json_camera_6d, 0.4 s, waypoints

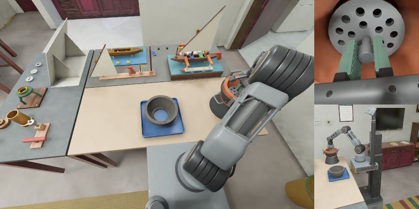R 467 -81 713, 0 54 84, -26 -81 52, 21. Base. Head -5 57. Camera 739, -1 -54 -84
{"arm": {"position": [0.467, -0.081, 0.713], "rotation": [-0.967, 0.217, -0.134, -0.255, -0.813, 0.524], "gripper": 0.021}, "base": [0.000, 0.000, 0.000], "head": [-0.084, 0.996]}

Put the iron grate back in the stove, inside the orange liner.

{"arm": {"position": [0.466, -0.072, 0.726], "rotation": [-0.967, 0.217, -0.131, -0.253, -0.812, 0.526], "gripper": 0.000}, "base": [0.000, 0.000, -0.001], "head": [-0.098, 0.987]}
